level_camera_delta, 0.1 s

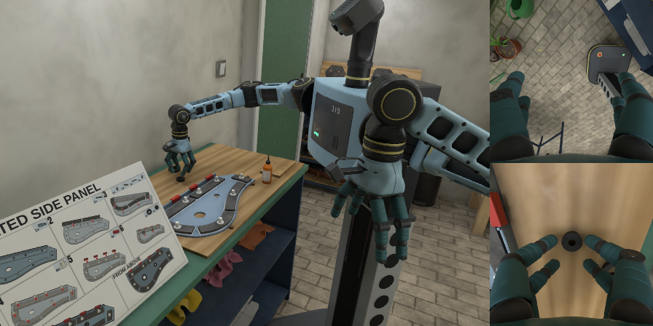R -225 562 1255, 0 100 0, -88 0 47, 32, tips 19 -24 131, 19 24 131, -19 24 131, -19 -24 131. L 218 320 502, 0 100 0, -29 0 96, 112, tips 19 66 131, 19 -66 131, -19 -66 131, -19 66 131. Base. Camera 1444, 2 38 92, 100 -5 0

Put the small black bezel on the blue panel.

R500511500500500500501t500500500i500500500m500500500r500501500 L500500500 B500500500
